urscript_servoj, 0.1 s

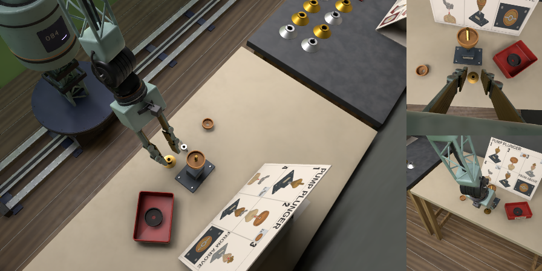R joints 10 42 118 -21 -9 -165, 860 -127 928, 49 -3 -87, -6 -100 0, 45. Torso joints 163. Camera 1167 -403 1896, -24 37 -90, 78 62 5
servoj([0.1733, 0.7256, 2.0510, -0.3662, -0.1526, -2.8744])
rq_move(189)
set_torso([0.163])

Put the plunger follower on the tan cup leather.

servoj([0.1725, 0.7238, 2.0524, -0.3458, -0.1513, -2.8924])
